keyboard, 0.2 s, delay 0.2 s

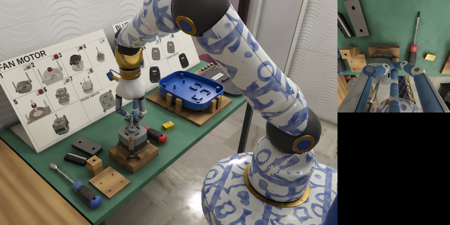R -103 563 755, 0 100 -1, 94 0 35, 3, tips 0 -9 146, 8 4 145, -8 6 146. Base. Camera 682, 1 58 81, 100 -1 0

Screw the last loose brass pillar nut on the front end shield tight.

> w1 e2 z21 thumb 0 -3 2 index 2 3 4 middle -3 1 4
